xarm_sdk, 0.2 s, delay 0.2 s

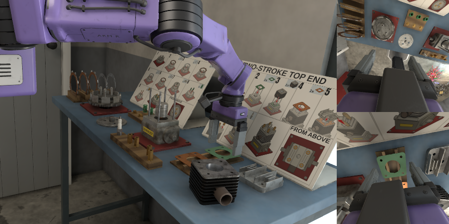R 601 -322 44, 0 0 -100, -4 -100 0, 89. L 487 203 304, 0 0 -100, 0 -100 0, 94. Base. Camera -61 -867 371, 61 75 -28, 79 -61 8
right.set_servo_cartesian([601.0, -321.6, 44.3, -179.8, 0.0, -2.4])
right.set_gripper_position(805)
left.set_servo_cartesian([487.5, 203.5, 304.0, 180.0, -0.1, -0.1])
left.set_gripper_position(850)
base.move(0.0, 0.0, 0.0)

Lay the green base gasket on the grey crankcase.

right.set_servo_cartesian([599.9, -320.8, 27.7, -179.8, 0.1, -2.4])
left.set_servo_cartesian([487.6, 203.7, 304.0, 180.0, -0.1, -0.1])
base.move(-0.1, 0.0, 0.0)
